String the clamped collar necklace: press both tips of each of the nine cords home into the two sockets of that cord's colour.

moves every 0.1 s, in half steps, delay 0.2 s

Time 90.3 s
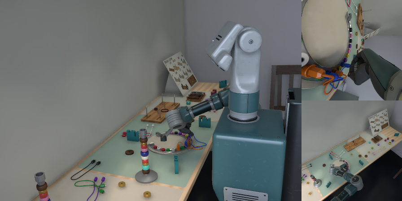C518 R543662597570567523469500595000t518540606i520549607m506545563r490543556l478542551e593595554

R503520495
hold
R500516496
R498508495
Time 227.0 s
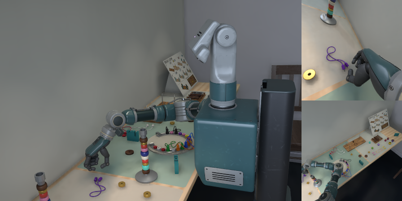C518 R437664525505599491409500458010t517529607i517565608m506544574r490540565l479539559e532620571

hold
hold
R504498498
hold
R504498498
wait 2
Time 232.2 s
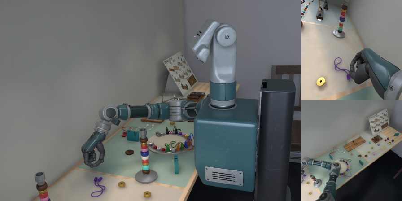C518 R437653517514597479416501446000t516543607i519551608m506544569r491540561l479539555e525618569

R492492571502542501500t502508493i501492494m500500497l500500498
R496506564502542501500t502506495i502495496m500500497r500501497l500501498
R500518557500542500500t501504496i501497497m500500497l500501498e532494513
R505524549500538500500t500500499i499500500m500500497r500501498l500501498
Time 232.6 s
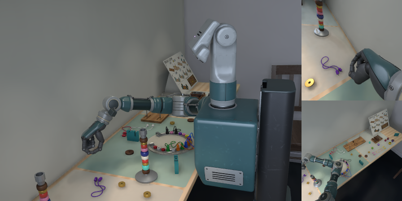C518 R433648531508597477404500471000t516542606i520551608m506544565r490541558l479541553e530614573

R509528544500534500500i498501500m500501499r499501499l500500499
R514534540500532500500m500500502r500500502l500499502
R517532544502532501500t501501499m500500504r500500503l501499503
R518530549502530501500m500500504r500499504l501499503
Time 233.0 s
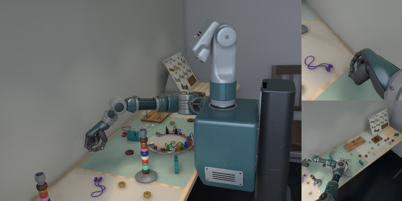C518 R434652542501597476400501498000t516541606i520552607m506544562r490542555l478542550e537614575

R519528552499528502500m500500503
R519532552497524501500m500500502l500500501
R518534549497518501500t500502499r500500501l500500501
R516534546500512500500m500500501
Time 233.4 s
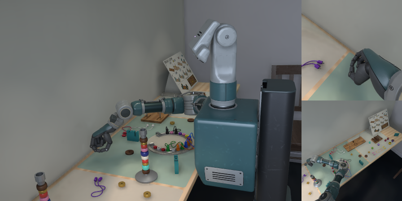C518 R437659552495597476402500520000t517541606i520553607m506544566r490541559l479540554e544615577

R514534536500506500500i500499499
R510530526497502501500t501502499
R508524518
R506516515i500498500
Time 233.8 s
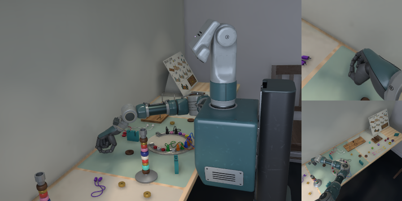C518 R439666562493597476404500529000t517541606i520553607m506544568r490541560l478540555e549616577

R504510505
hold
R501500498
R501498498
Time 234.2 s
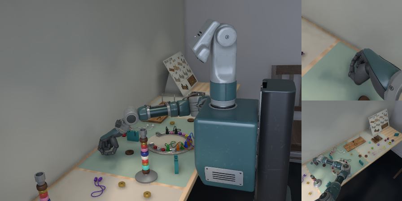C518 R441670565492596474404500529000t517541605i520552607m506544568r490541560l478540555e550617577

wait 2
Rt500500499i500501500m500500501r500500501l501500501
R501498498499500502500t500494501i500507500m500499503r500500502l500500502
Rt500487501i499514501m500499505r500498503l500500503
Rt500486502i498514500m500500505r500498504l500500502
R502490497i498508500l500500502
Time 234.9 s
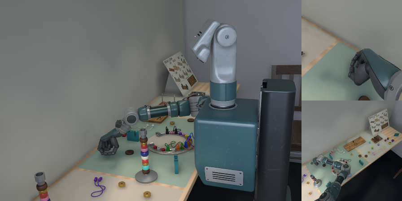C518 R441671566492596474404500529000t517538606i520557608m506543570r490541562l478540556e550617577

R501480494t501497500r500500502
R501472487503496499500t500500499
R499468474504492500500r500501501l501499501e494486503
R498466455505486498500i500499500l501499501
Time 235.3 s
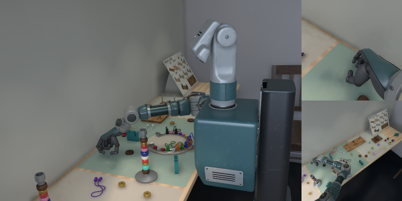C518 R441668565492596474404500529014t517527607i518567608m506544574r490540565l478540558e551616577

R496464438508480498500
R494470416510472499500t501501500
R494476405510466499500
R493490402510466499500
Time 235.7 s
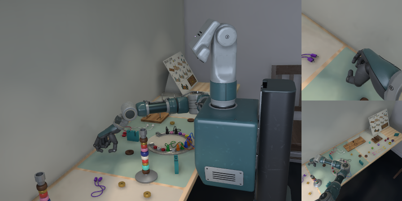C518 R440661556495597478402499518013t517527606i518567608m506544574r490540566l479539559e549614578

R494500409512468500500
R495508424509474500500
R497512441507480499500
R499514461504486500500
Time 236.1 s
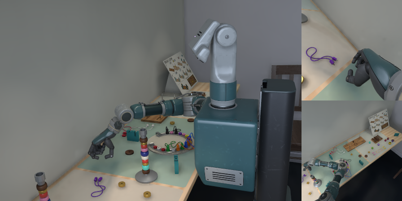C518 R439660537500599485400499494012t518528606i518566608m506544574r490540566l479539559e541616576

R499514477
R501510489500498500500
R500506496
hold
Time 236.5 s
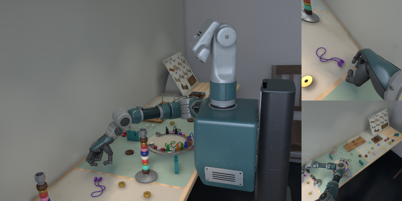C518 R439663530501599487401500486012t518528606i518566608m506544574r490540566l479539559e538618574

hold
R502498497
hold
R499500497
R493502492
R484504484500502500500e482500495
R475510479498504499500
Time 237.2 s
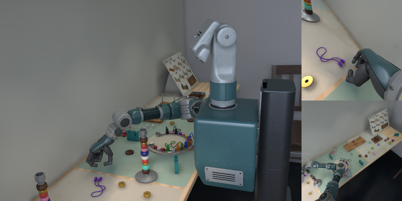C518 R439664530502599487401500486012t518528606i518566608m506544574r490540566l479539559e537618574

R473516478496506500500
R479524481497506501500
R486530488
R493536492500502500500
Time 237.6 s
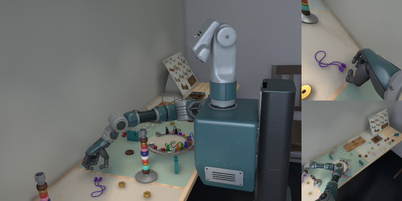C518 R434666527502599486401500488012t518528606i518566608m506544574r490540566l479539559e533620572

R498536495
R499528497
R501520498
R501510498
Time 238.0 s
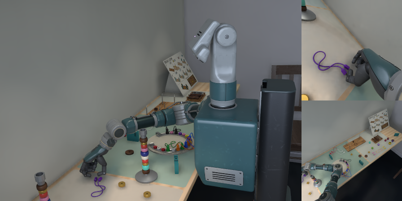C518 R432673525502599485400500490012t518528606i518566608m506544574r490540566l479539559e531623570

hold
hold
R502500492
R505498487t499500501
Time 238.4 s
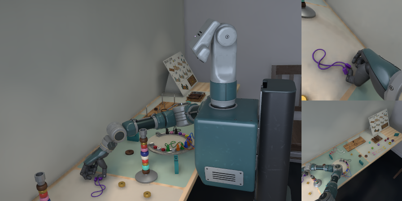C518 R432675525501599485400500490012t518528606i518566608m506544574r490540566l479539559e531624569

R505498482
R505498482t500499501
R505498487500500500500
hold
